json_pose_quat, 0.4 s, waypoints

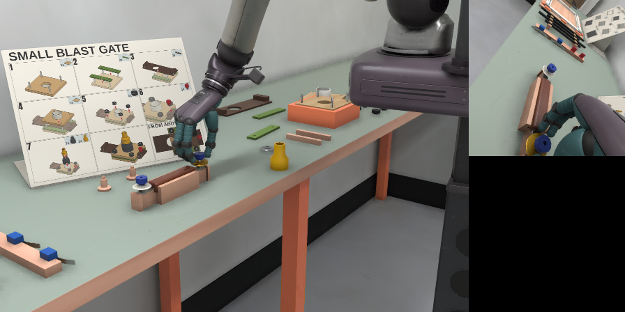R 450 186 63, 1 0 -100, 40 92 0, 30, tips 15 24 124, 24 69 125, 7 69 125, -10 41 61, -21 40 56. Base. Camera -133 1173 448, 43 -84 -32, -89 -45 0
{"arm": {"position": [0.450, 0.186, 0.063], "rotation": [0.005, 0.203, 0.979, -0.001], "gripper": 0.030, "thumb": [0.015, 0.024, 0.124], "index": [0.024, 0.069, 0.125], "middle": [0.007, 0.069, 0.125], "ring": [-0.010, 0.041, 0.061], "little": [-0.021, 0.040, 0.056]}, "base": [0.000, 0.000, 0.000]}

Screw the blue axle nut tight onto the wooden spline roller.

{"arm": {"position": [0.448, 0.185, 0.063], "rotation": [0.003, -0.278, 0.961, -0.002], "gripper": 0.029, "thumb": [0.015, 0.025, 0.124], "ring": [-0.010, 0.040, 0.064], "little": [-0.021, 0.039, 0.059]}}
